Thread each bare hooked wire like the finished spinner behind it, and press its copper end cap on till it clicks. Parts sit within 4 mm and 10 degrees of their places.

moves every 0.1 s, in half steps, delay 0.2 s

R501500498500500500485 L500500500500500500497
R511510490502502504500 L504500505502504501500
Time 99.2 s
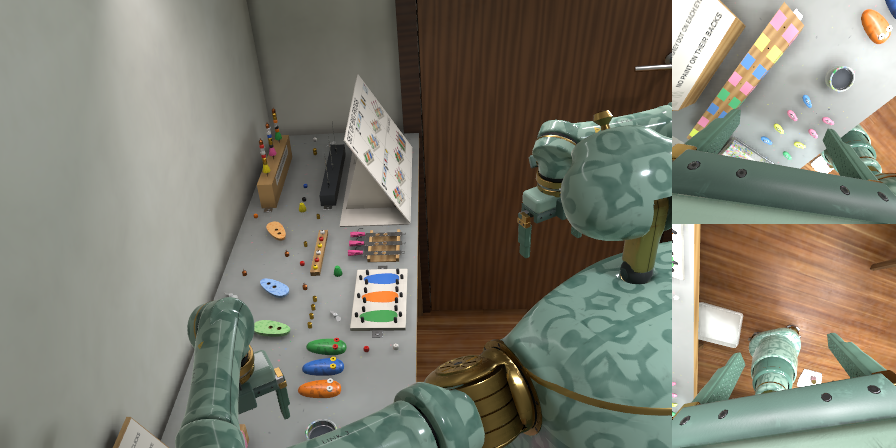C534 R577706516499600500592500539110e650648511 L437714427500600501592500539110e448658355

R523530476504506509468 L511500513503510502494
R538552462505510515500 L518500520505518503500
R551568453505514515482 L522500527506522501495
R555578449505516512500 L524502530508524502500
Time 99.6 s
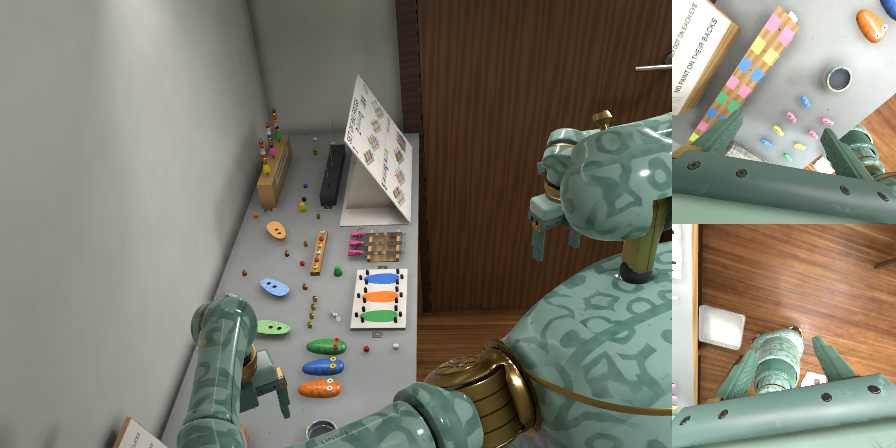C534 R579708514497600502593502537073e654650510 L438714429499600502593500536103e448659356

R553582450504518509487 L525502533509526501494
R552586454501520505500 L526502534509528501500
R553590457498522499491 L526502534509526501495
R551594460494522494500 L526502534509526501500
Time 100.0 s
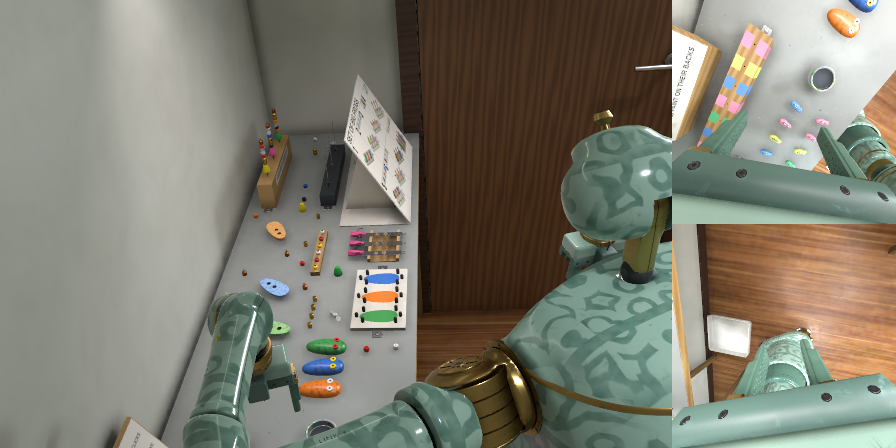C534 R591727503488599507596510524042e668661505 L443715436499600508599500516092e447661359

R549596464492524490497 L526502534509528501495
R546598469487524486500 L526502534509528501500
R544598472481524482500 L527502532510526499495
R539594477477524480500 L526502534510526499500
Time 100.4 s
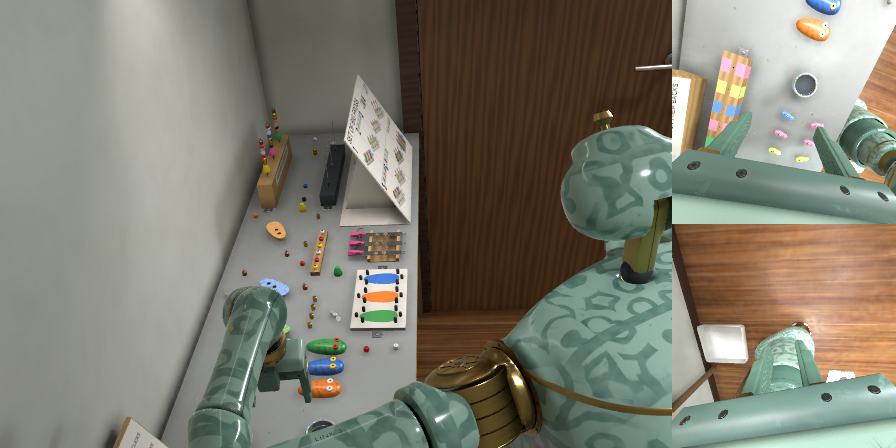C534 R602747495493600504600507507030e674671502 L449715443501599514600500496082e445664362

R534590481477522480500 L526504534510528499495
R532586481476520481500 L529502533510528499500
R533588480473520482500 L529502533509526496495
R534592474474520485500 L527502532509526496500
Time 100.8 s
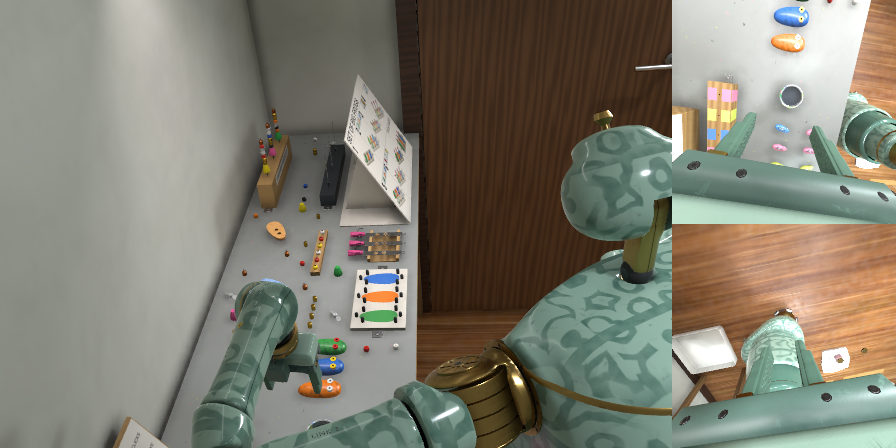C534 R609767491507599488599492491030e671680502 L455716450505598520597500477072e443667366

R537598468477518489500 L529502533509526496495
R539598465479516492500 L529502533509528496500
R539596460482516494500 L529502533507528495495
R539594458485516498500 L528502531507526495500
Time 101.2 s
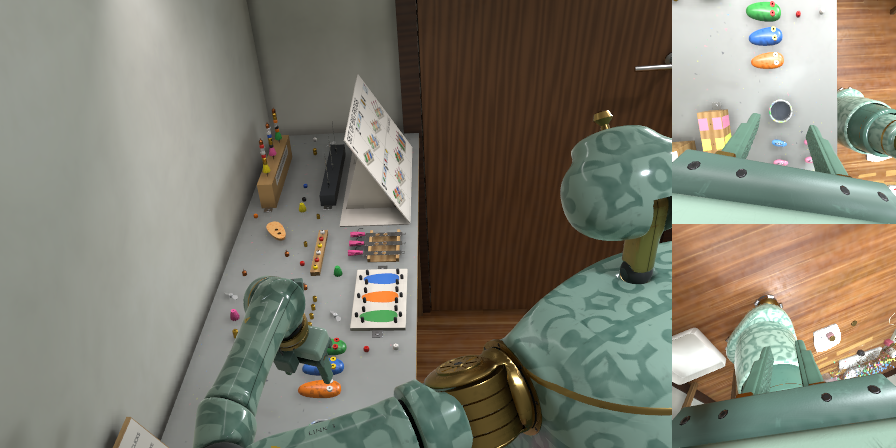C534 R617787485514594468596479480030e667691502 L461716457512596525591500458062e442670371

R540592456489514503500 L528500531507526495495
R540590452493514505500 L530500532507526495500
R541590450494514506500 L530502532507526495495
R542588448498514508500 L528502531508528493500
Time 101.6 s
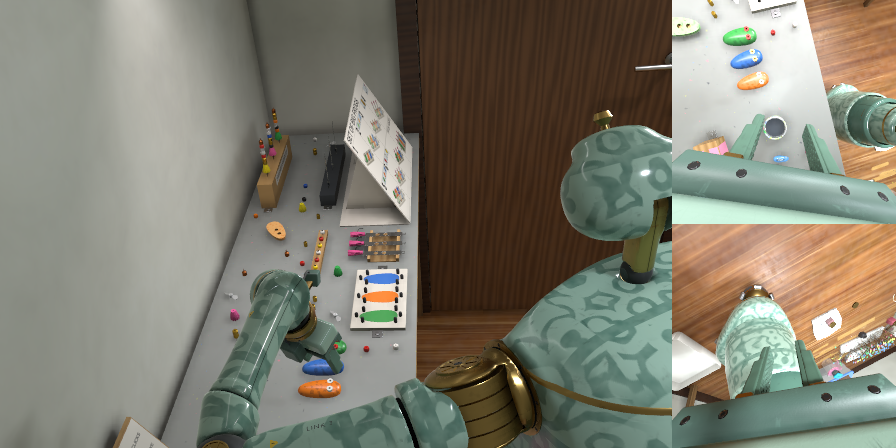C534 R624805478511590458593476473030e666702497 L466717463519594527582500443052e441674378

R541586445502512508500 L530502532508528493495
R540584443504512509500 L530502532507526492500e499514537
R543582442506512510500 L529502529506526494495
R543580442507512511500 L528500531506526494500
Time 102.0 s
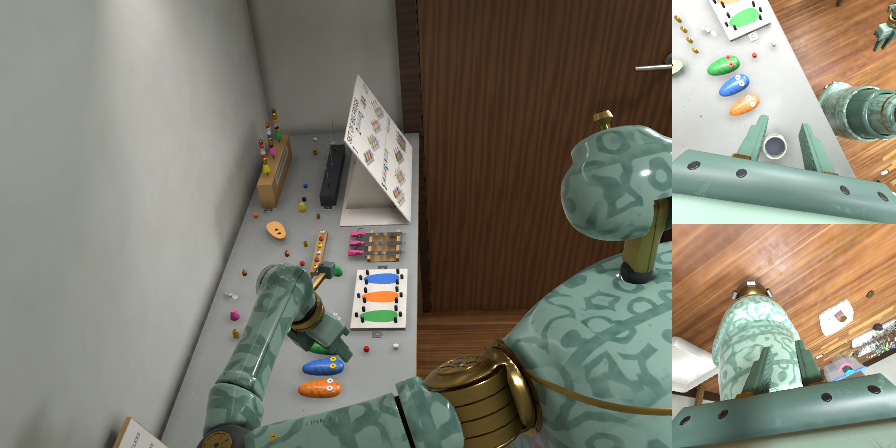C534 R632824467502589455591479464030e667713488 L472717470528592527569500428042e441679385

R543580439509512512500 L529500529505526491495
R541580438511510513500 L528502528505526491500
R540576440514510513500 L525502524504524493500
R536564449513508510500 L520500521503518495500
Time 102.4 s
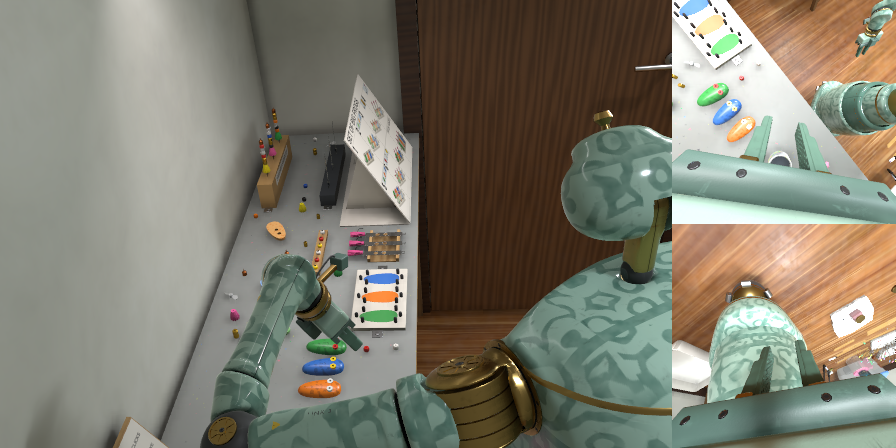C534 R641842454491591459589488456030e668724476 L479718476538589524554500416032e441682394

R530550460509506508500 L516500516502514497500
R519530476506504506500 L510500511504510498500
R509512489503502502500 L505500503
L501500498500500500500
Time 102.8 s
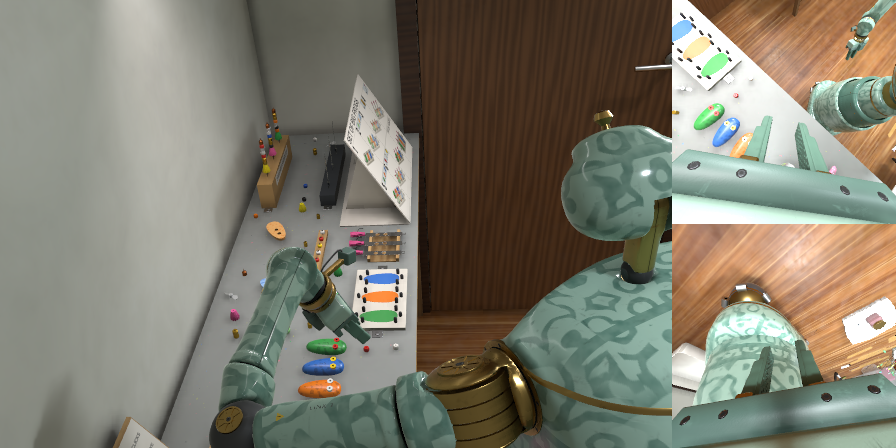C534 R649857442482593467586499449030e666733458 L483718481545587520540500408032e442685401

hold
L500498500
R497494501e500494500 L500492500
R499480502e501482494 L501478498e504480498
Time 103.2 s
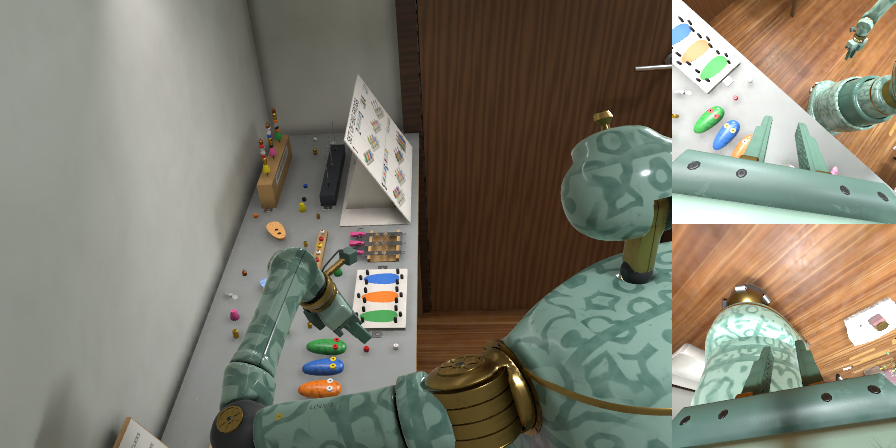C534 R649857442481593468586500449030e666734455 L484718481546587520539500408032e443686401

R499466502e501468487 L501464498e505464496
R500462500e500464484 L501462498e506460497
R499472497e501472487 L500474500e505470499
R500488496e501488491
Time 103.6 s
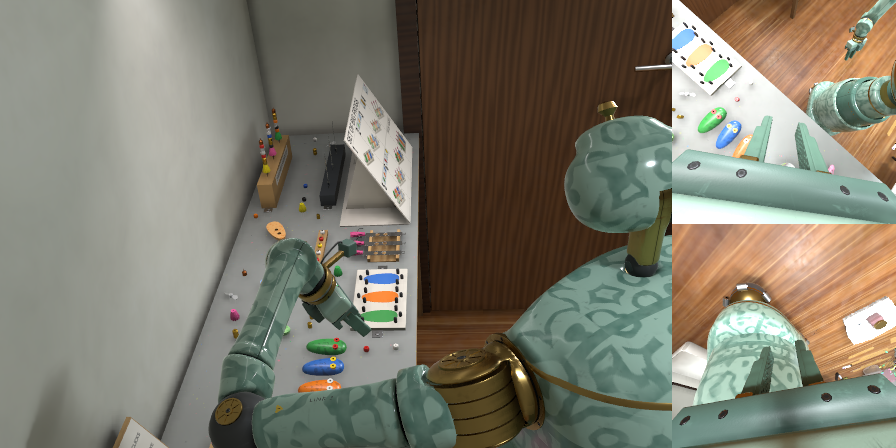C534 R649853443481593468586500449030e666731454 L484713481546587520539500408032e443682401

hold
hold
hold
hold
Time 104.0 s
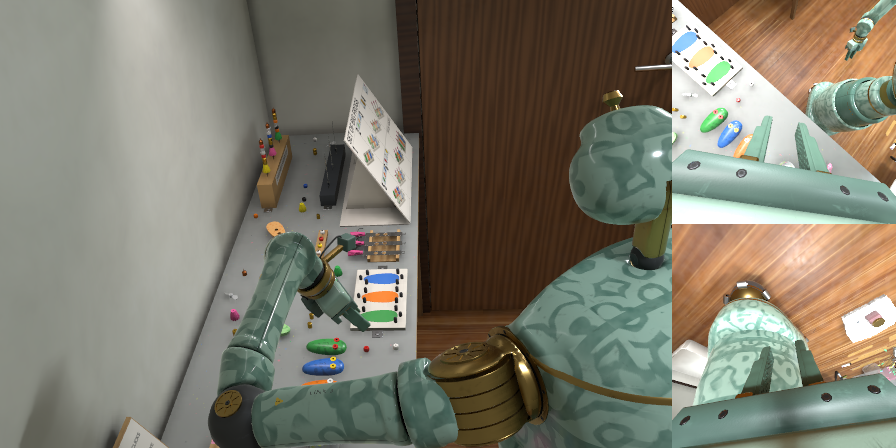C534 R649850442481593468586500449030e666727452 L484711481546587519540500408032e444678401

hold
B501499500
B502499501
B504498501
B505496502
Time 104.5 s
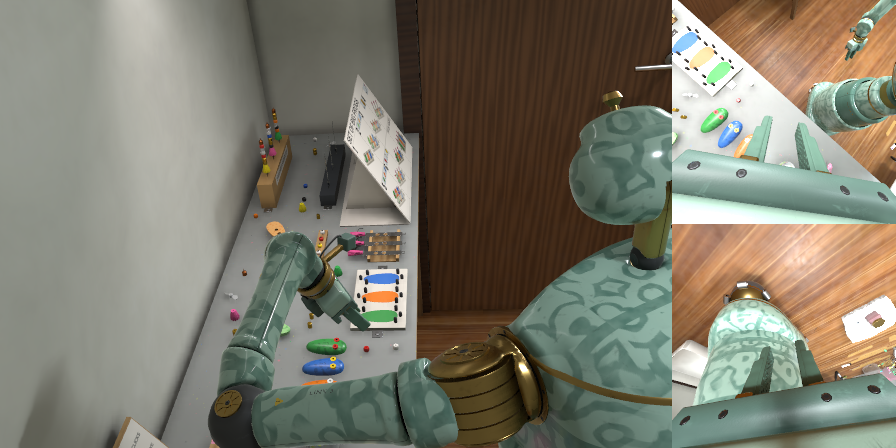C534 R649850442481593468586500449030e666727452 L484711481546587520540500408032e444678401

B507495502
B508494503
B510494503
B511493504
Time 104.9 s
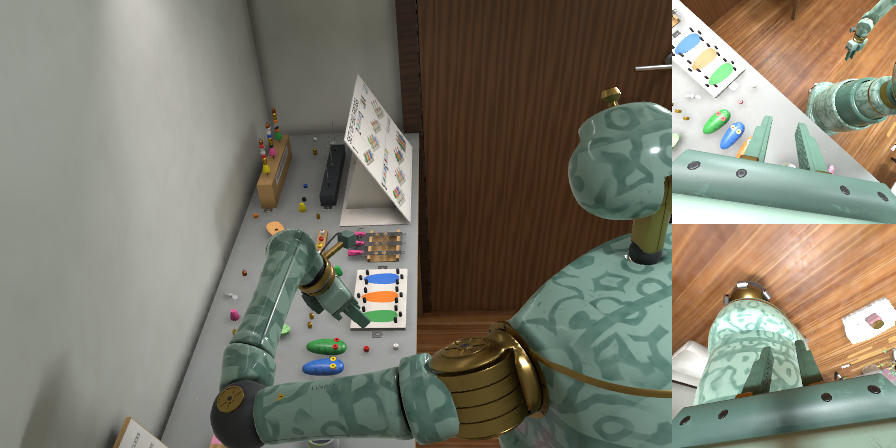C534 R650850445481593468586500450030e667727455 L484711484546587520540500408032e444678403

B512492504
B514490504
B516489505
B517489506
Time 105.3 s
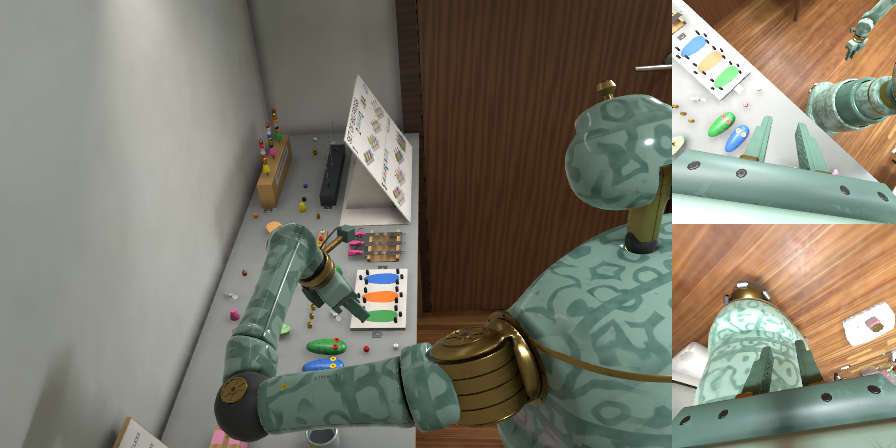C534 R650850452482593468587500451030e667727461 L484711488545587520541500409032e445678407

B518488506
B519487506
B521486506
B522486507
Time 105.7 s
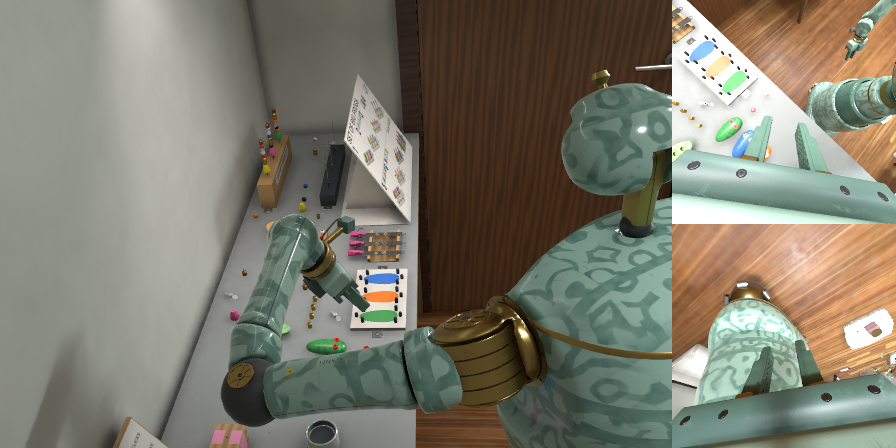C534 R651850462482593467588500452030e667727471 L484711495545587521543500410032e446678413

B523485508
B524484508
B526483508
B527482508
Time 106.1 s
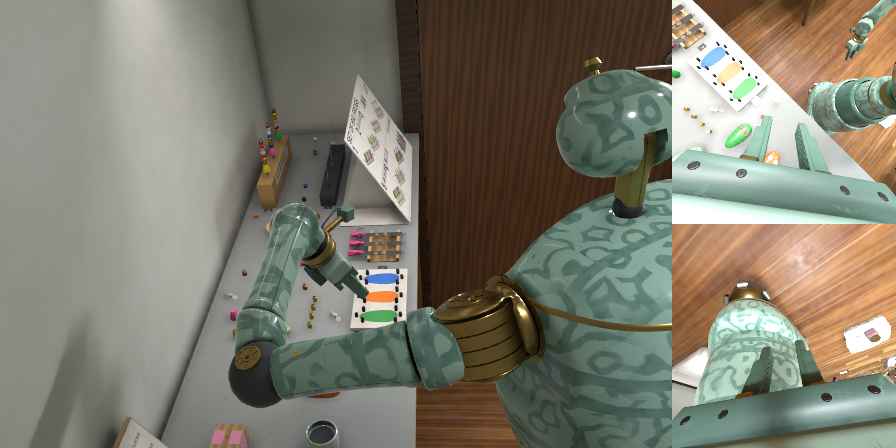C534 R651850474483593467589500454030e668727483 L484711504545587522545500410032e448678421

B528481509
B528481509
B529481510
B530480510
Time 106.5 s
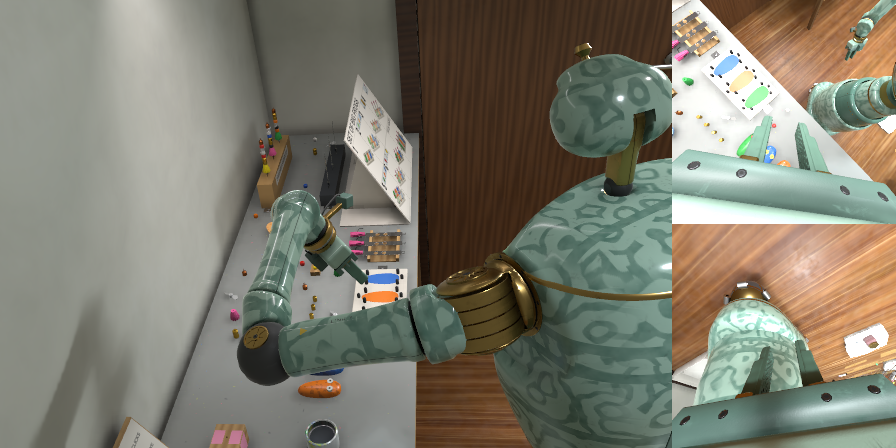C534 R652850489484593467590500456030e668727499 L484711515544587523547500412032e450678431

B532479510
B533478510
B533478511
B533478511
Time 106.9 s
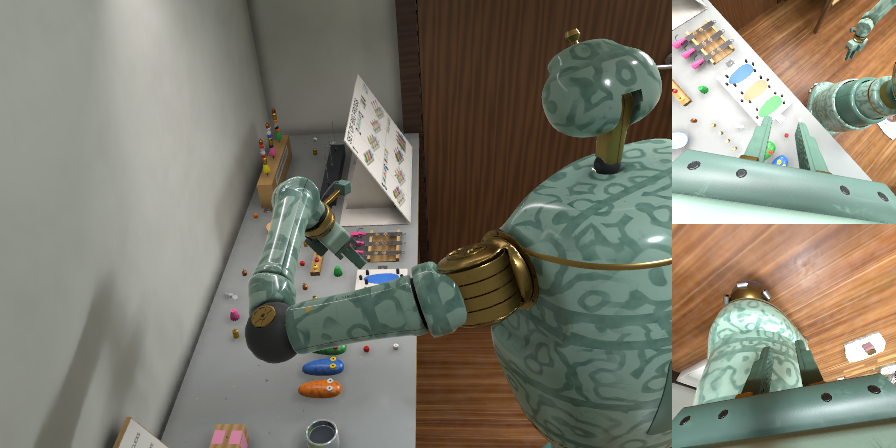C534 R652850507485593466591500459030e668727516 L483711528543587525549500413032e452678442

B534477511
B535477511
B536477511
B536476512
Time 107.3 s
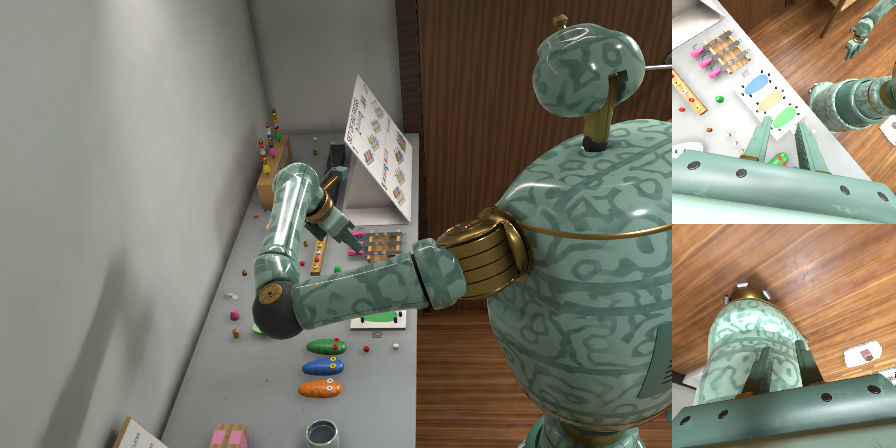C534 R652850526486593466592500462030e667727535 L482711541543587526552500415032e454678455

B536476512
B537476512
B537476512
B537475512
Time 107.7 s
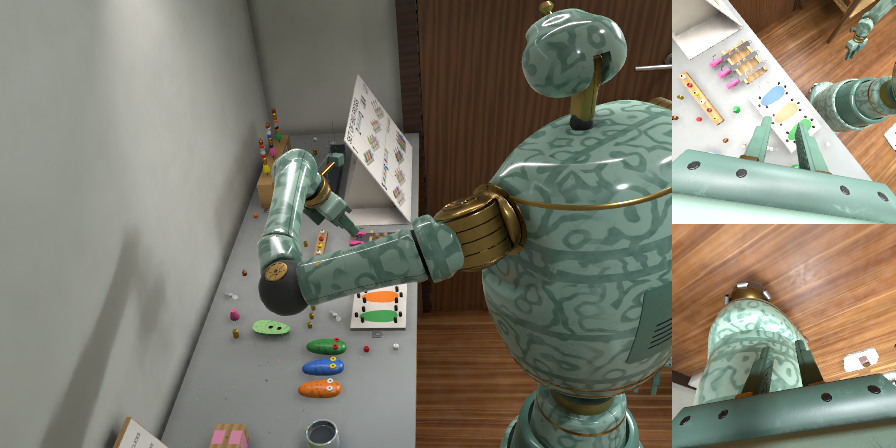C534 R650850546487593465594500465030e666727556 L481711556542587527555500416032e455678468

B538475512
B538475512
B537475512
B537475512
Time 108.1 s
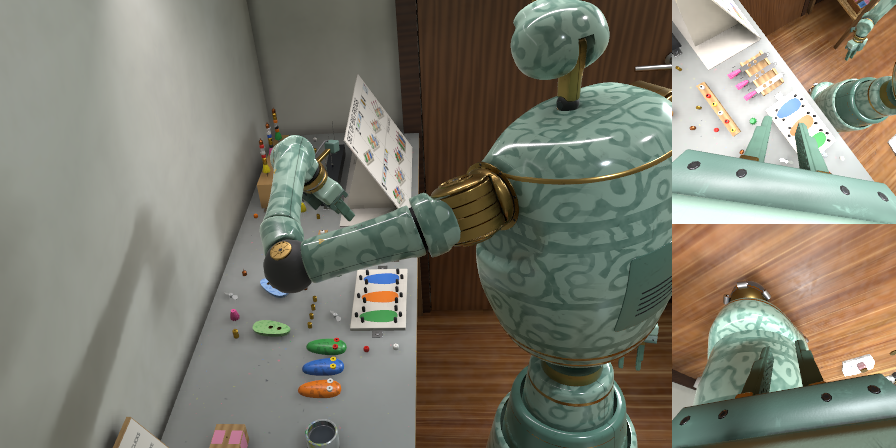C534 R648850567488593465595500468030e663727578 L478711571541587529558500418032e456678482

B537476512
B537476512
B537475512
B537475512
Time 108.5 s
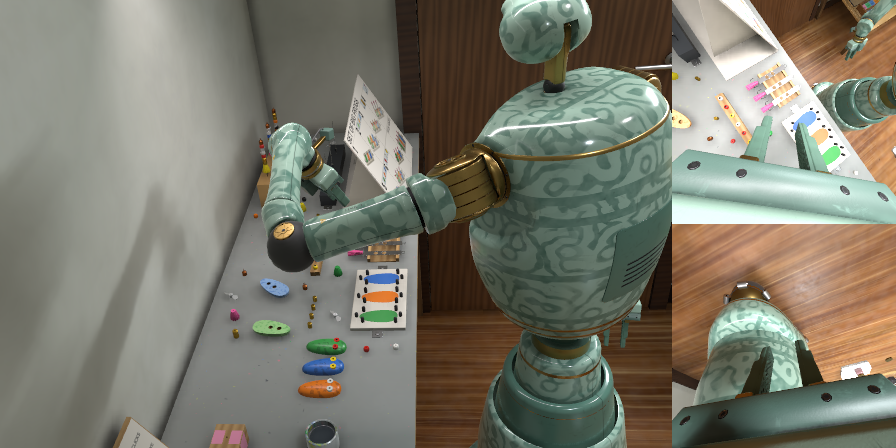C534 R646850588490593464596500472030e660727599 L476711586540587530561500421032e456678496

B537476512
B537476511
L498500499 B536477511
B535477511
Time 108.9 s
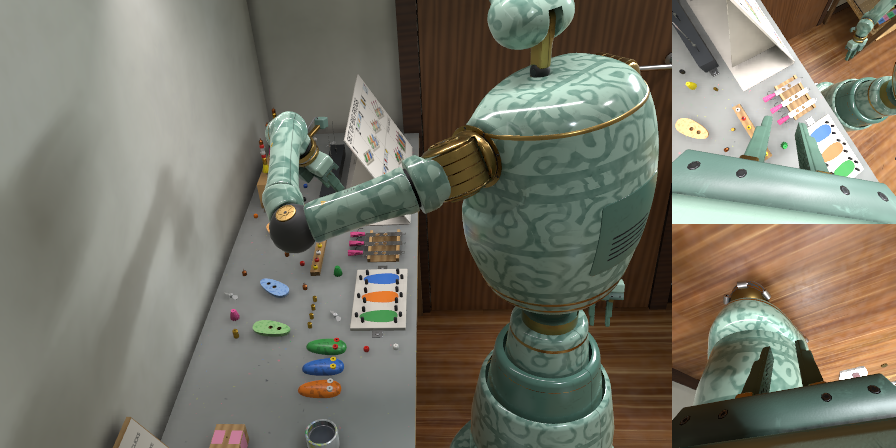C534 R642850609491593464597500475030e657727620 L472711600538587532564500423032e456678510

B534477512
B534477511
B534478511
B533478510
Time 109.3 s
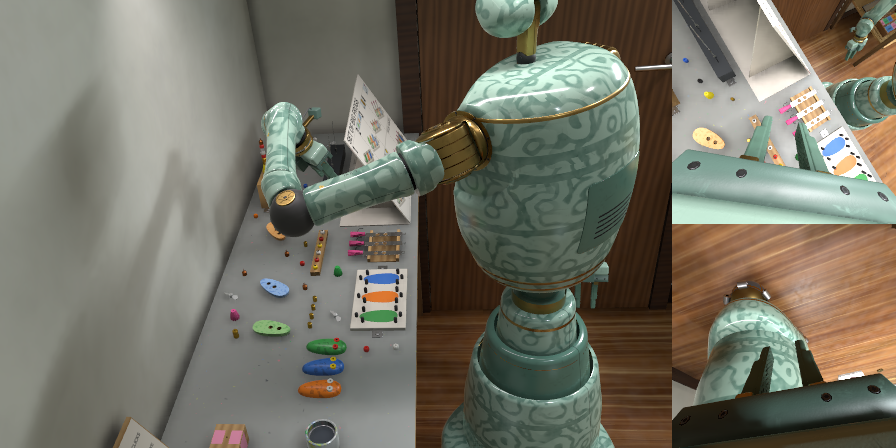C534 R639850628492593464598500478030e652727640 L469711614537587533566500425032e456678524

B532479510
B531480510
B530480510
B529480510
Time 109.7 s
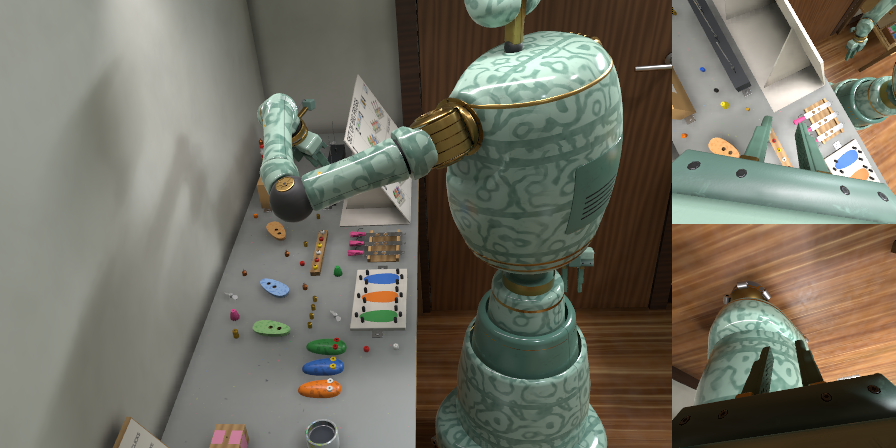C534 R634850646493593463598500481030e648727659 L465711627536587534568500427032e455678536

B528481509
B527482509
B526483508
B525484508
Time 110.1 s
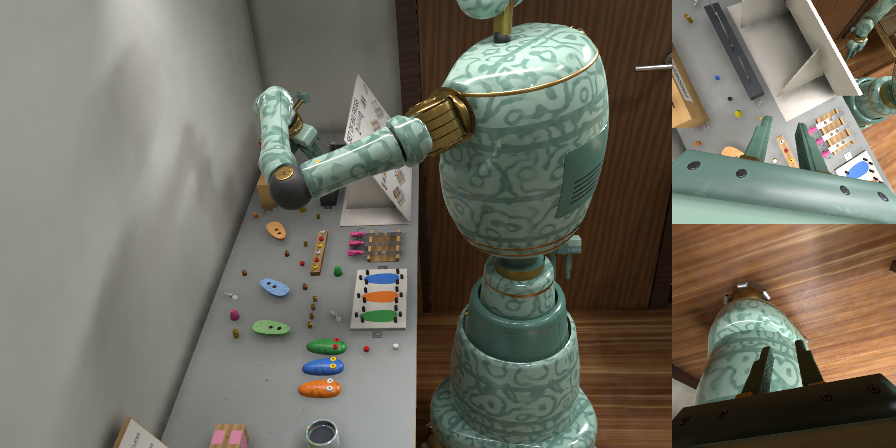C534 R630850662494593463599500484030e643727675 L462711638535587535570500429032e454678547

B524484508
B523484508
B522485507
B520487506
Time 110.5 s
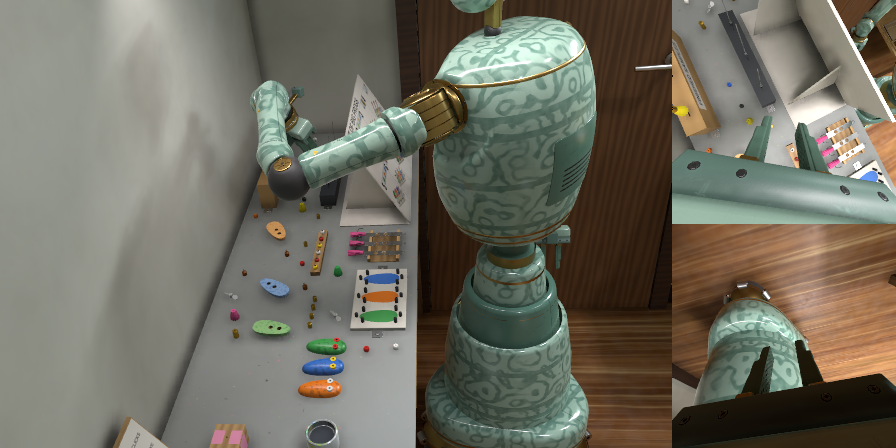C534 R626850675495593463599500486030e638727689 L458711647535587536572500431032e452678556

B519488506
B518488506
B516489505
B515490504
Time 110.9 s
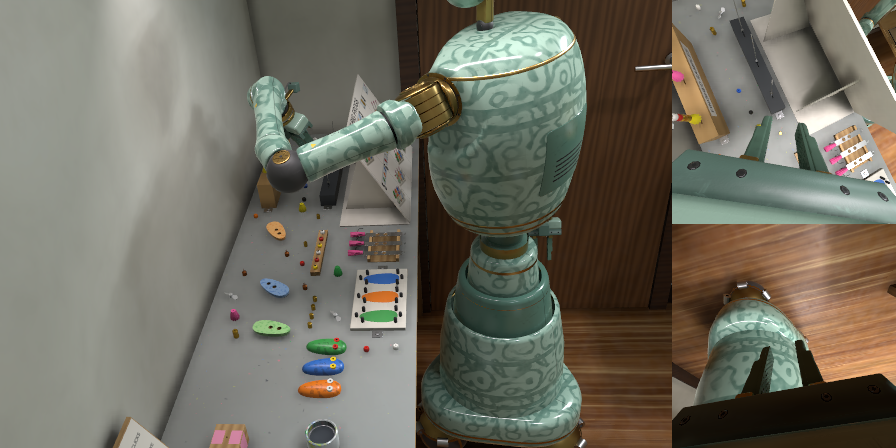C534 R623850686496593463599500488030e635727700 L455711655534587536573500432032e451678564

B513491504
B512492504
B511493504
B509494503
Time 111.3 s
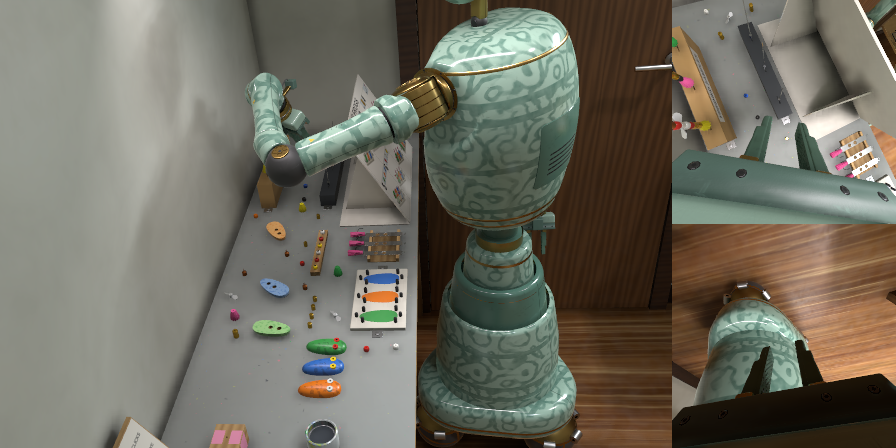C534 R620850693496593463599500489030e632727709 L453711660534587537574500433032e450678570

B507495503
B506496502
B505497501
B503498501
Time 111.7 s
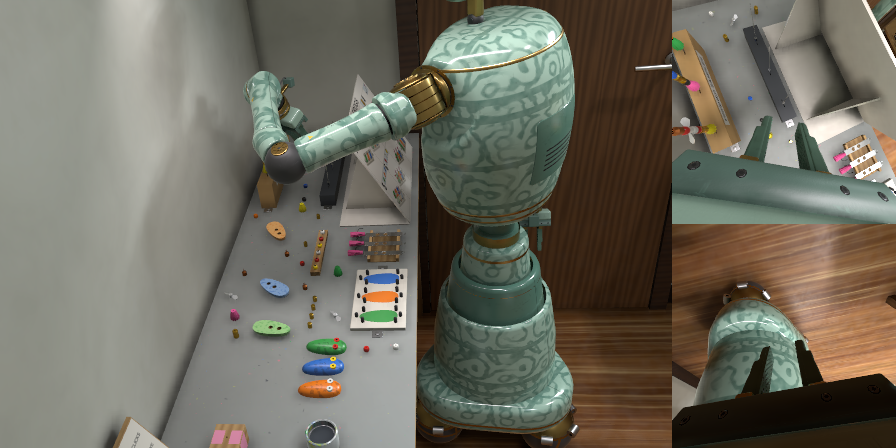C534 R619850698497593463600500490030e630727714 L452711663533587537575500434032e450678573

hold
hold
hold
hold
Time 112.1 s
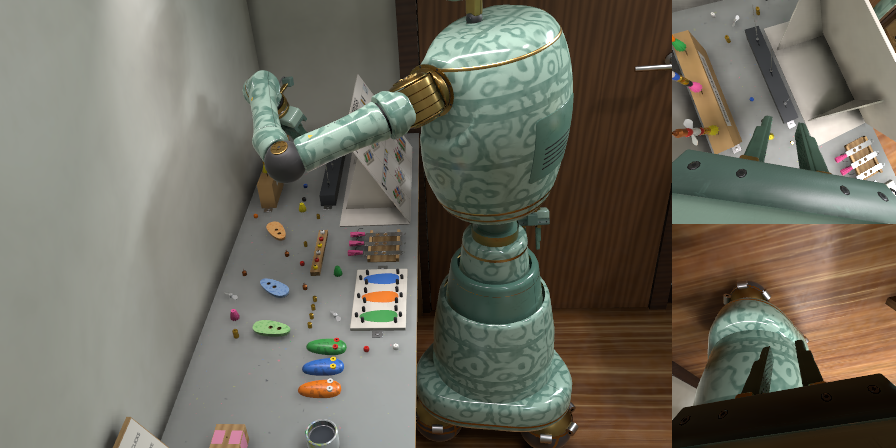C534 R618850699497593463600500491030e629727715 L451711664533587537575500434032e449678575

L500504500499500502500
L495522497494498506500
L492544493486498513500
L487566490478496517500
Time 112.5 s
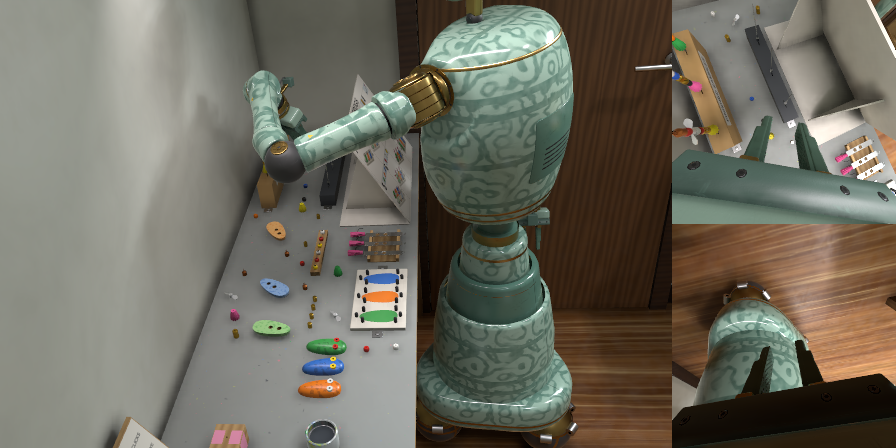C534 R618850699497593463600500491030e629727715 L451712664532587537575500434032e449678575

L484580488473494522500
L482586487472494523500
L482586487471494525503
L482584487471494522500
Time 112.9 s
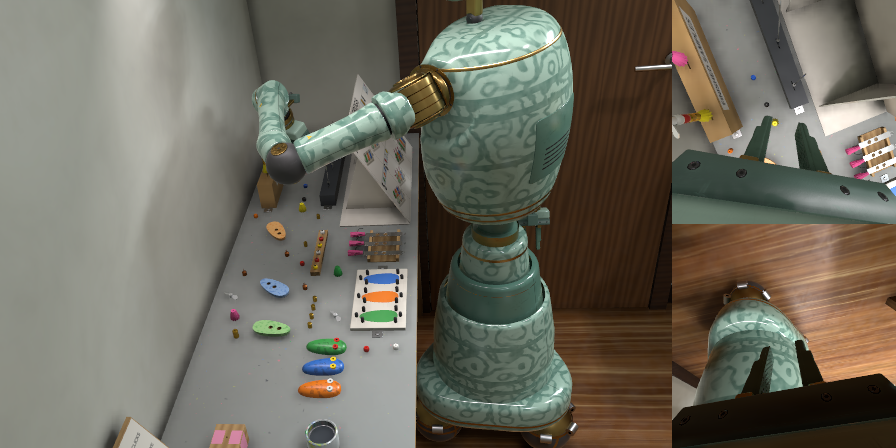C534 R618850699497593463600500491030e629727715 L448726662519595523577500436032e449681578

L482580487473496522500
L487566490479496516500
L492548493487498511500
L497526498
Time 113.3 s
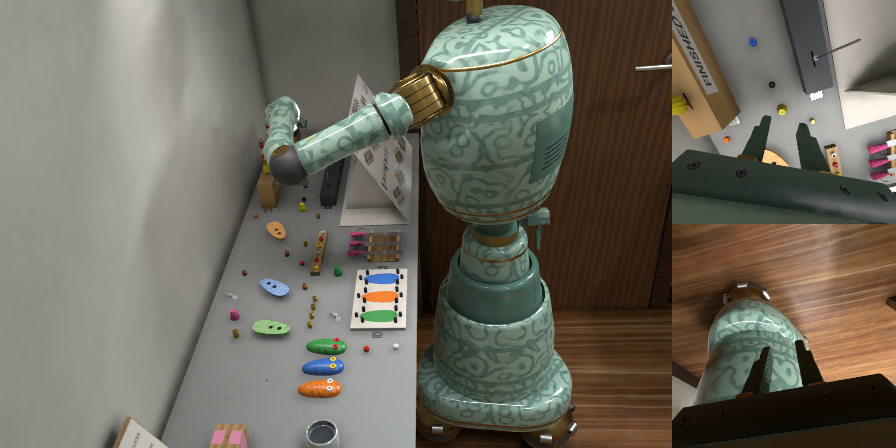C534 R618850699497593463600500491030e629727715 L444744660504600504579500439035e450686585

L498508499498500503500
hold
hold
hold
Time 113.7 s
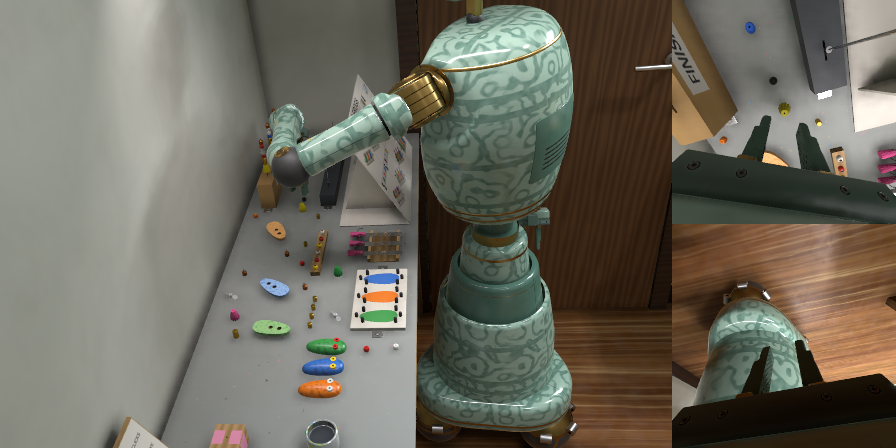C534 R618850699497593463600500491030e629727715 L444749659500600500580500440035e450688587

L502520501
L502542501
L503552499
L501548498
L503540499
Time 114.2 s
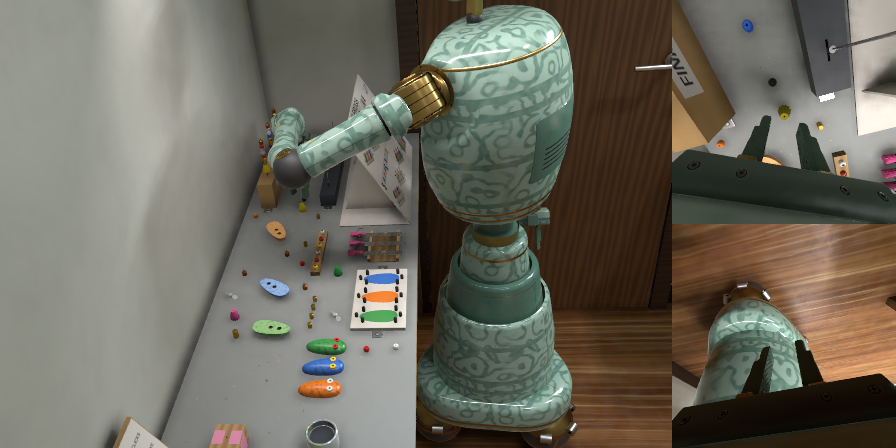C534 R618850699497593463600500491030e629727715 L444753660500600500580500440035e451691588

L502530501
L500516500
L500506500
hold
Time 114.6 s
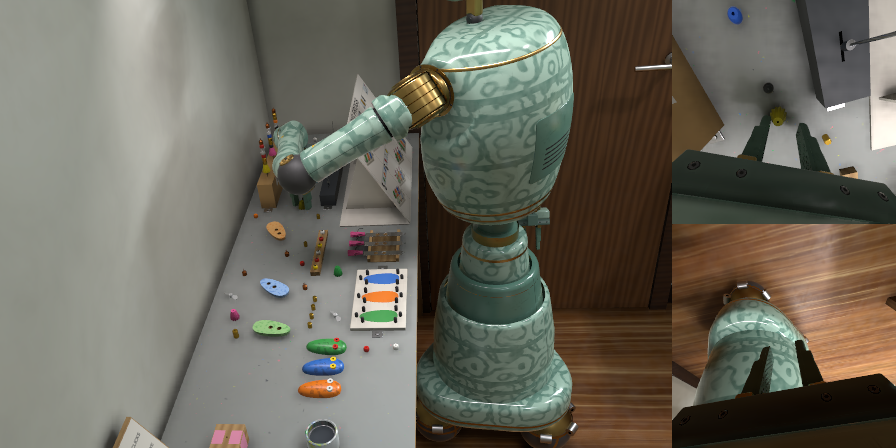C534 R618850699497593463600500491030e629727715 L444762660500600500580500440035e453695589

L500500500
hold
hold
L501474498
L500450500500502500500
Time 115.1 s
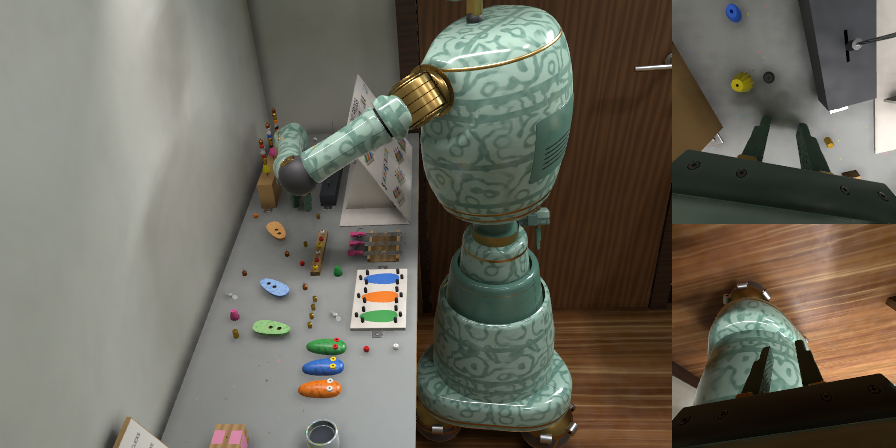C534 R618850699497593463600500491030e629727715 L444763660500600500580500440035e453695589

L496438511500510500500
L495444525500520500500
L491460534500528500500
L489480538500532500500
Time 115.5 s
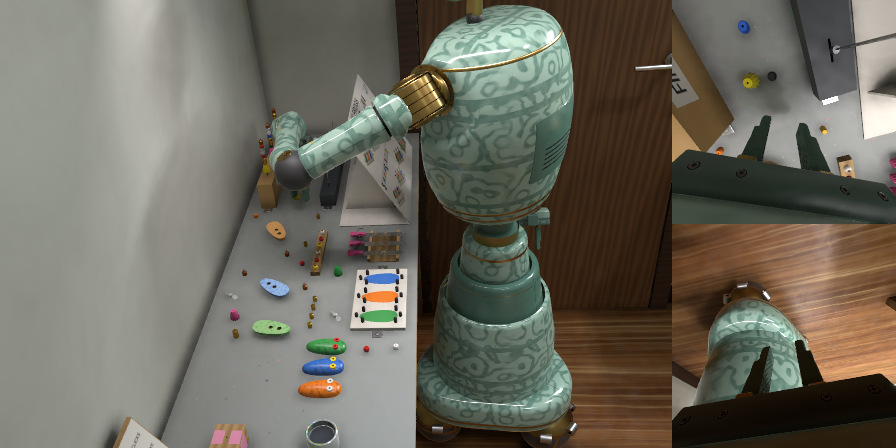C534 R618850699497593463600500491030e629727715 L444754660500600500578500438035e451691589

L488490540498536499500
L487490541500536500500
L490490541500534500500
L490492536500532500500
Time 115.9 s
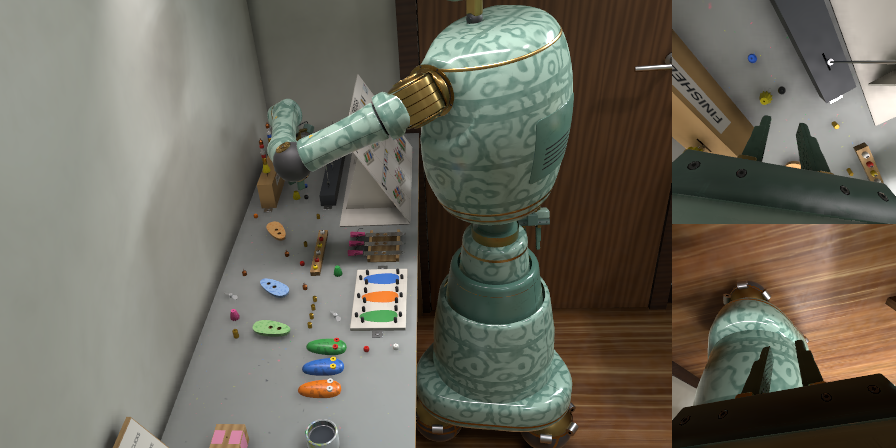C534 R618850699497593463600500491030e629727715 L441749669500600499559499420035e450690596

L493500528500526500500
L496508519502516501500
L498508508502508501500
hold
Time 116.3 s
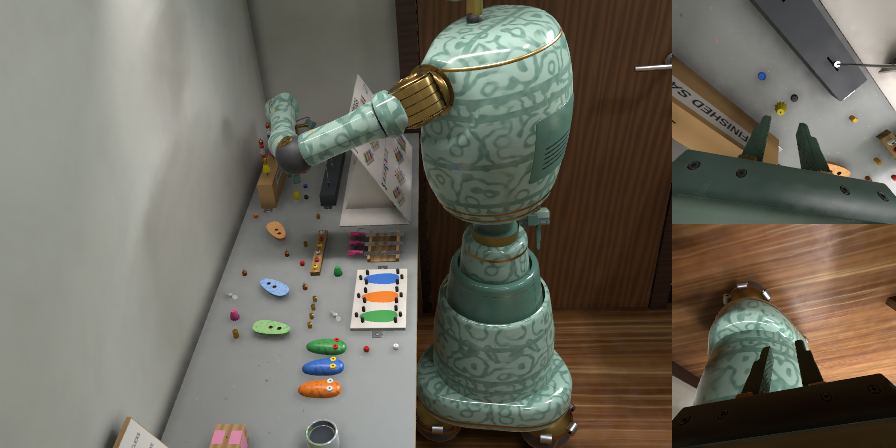C534 R618850699497593463600500491030e629727715 L440748676500600499543499410035e451690604

L500500500
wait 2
L500520500
L500540500
L500550500
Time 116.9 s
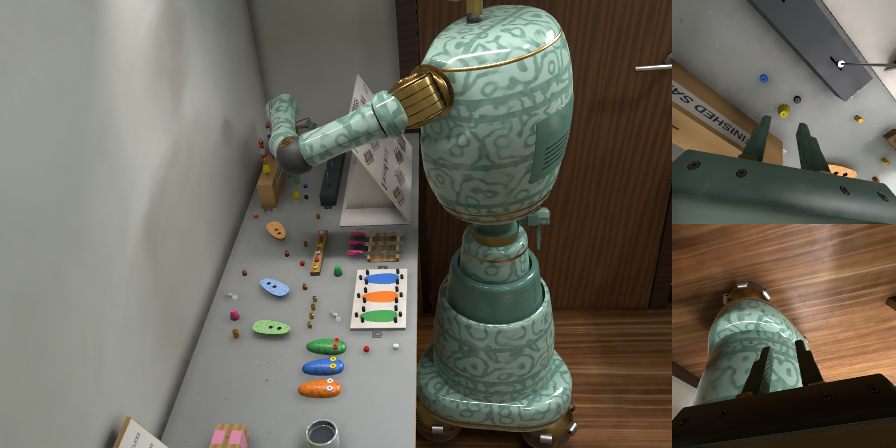C534 R618850699497593463600500491030e629727715 L439749677500600500539500408035e452691605

L500548500
L500540500
L501528498
L500516500
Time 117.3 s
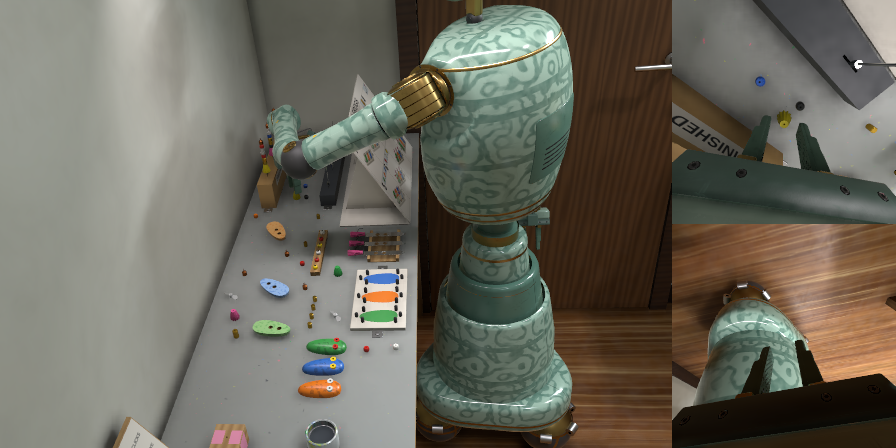C534 R618850699497593463600500491030e629727715 L439757677500600500539500408035e454695607

hold
L500502500
hold
L501500498
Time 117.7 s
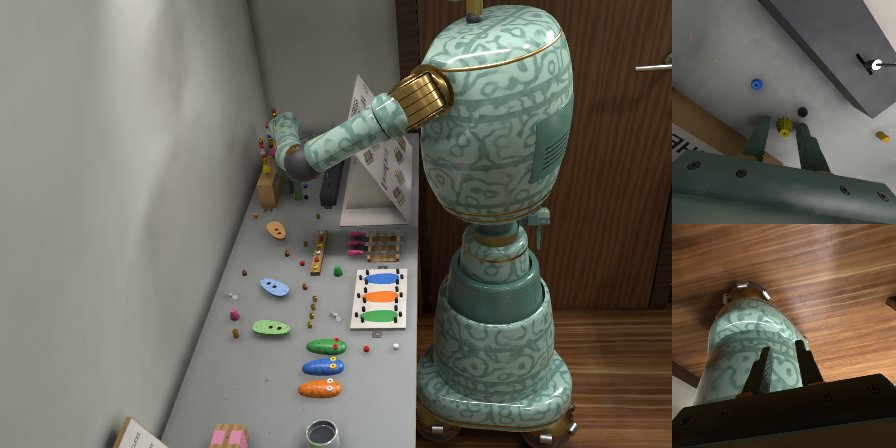C534 R618850699497593463600500491030e629727715 L439763677500600500539500408035e455697607

hold
L500500500500500500465
hold
hold
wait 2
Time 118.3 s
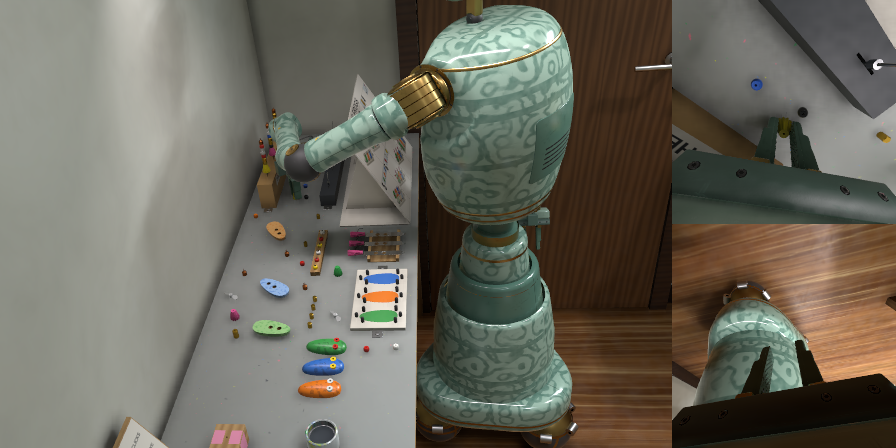C534 R618850699497593463600500491030e629727715 L439763677500600500539500408017e455698607

hold
L501470498
L503440499
L512416500500494500500
L524404498498484499500
L543402497498474499500
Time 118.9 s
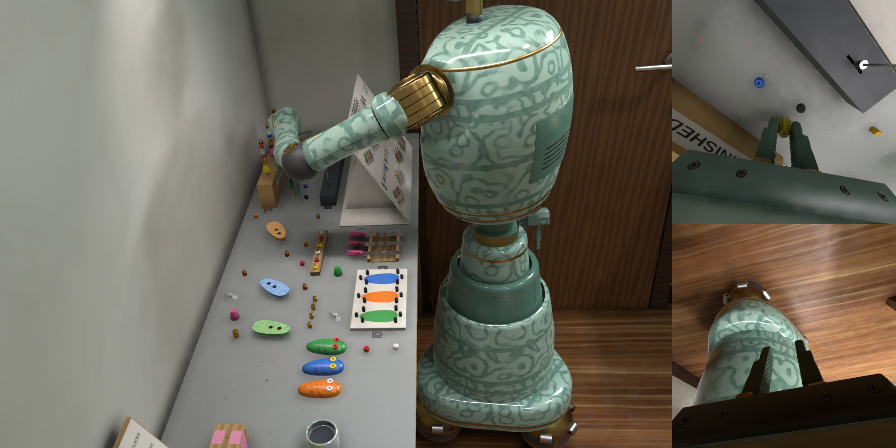C534 R618850699497593463600500491030e629727715 L439757677500600500539501408017e454695606

L557408498498468499500
L564414498500462500500
L567418497501460498500
L565430496499462497500
